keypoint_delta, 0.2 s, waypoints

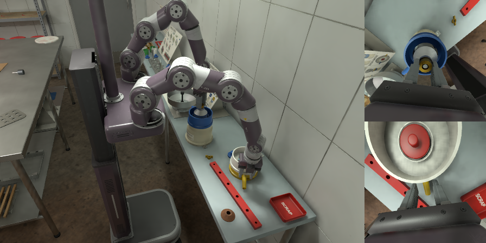R 302 822 731, 1 99 15, 98 1 -18, 39. L 109 659 1076, 0 100 -1, -60 0 -80, 31. Base. Camera 1688, 1 58 81, 100 -1 0

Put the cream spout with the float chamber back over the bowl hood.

R500517500500500500500500500 L500500500508500509494500491 B500500500
